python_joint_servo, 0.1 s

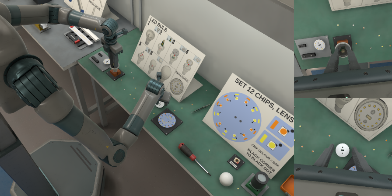R joints 15 25 -12 103 -146 87 -11, 612 -283 30, 36 20 -91, 49 -87 0, 62. L joints 57 21 -74 96 -121 96 69, 572 55 87, 1 0 -100, 0 -100 0, 26. Torso joints 792. Base. Camera -62 -924 1277, 41 45 -79, 74 -67 0
right.servo_j([0.258, 0.435, -0.208, 1.790, -2.552, 1.514, -0.197])
right.gripper.move(0.062)
left.servo_j([0.996, 0.358, -1.291, 1.673, -2.110, 1.668, 1.208])
left.gripper.move(0.026)
torso.move(0.792)
base.move(0.000, 0.000, 0.000)

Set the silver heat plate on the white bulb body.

right.servo_j([0.249, 0.433, -0.213, 1.772, -2.559, 1.486, -0.205])
right.gripper.move(0.061)
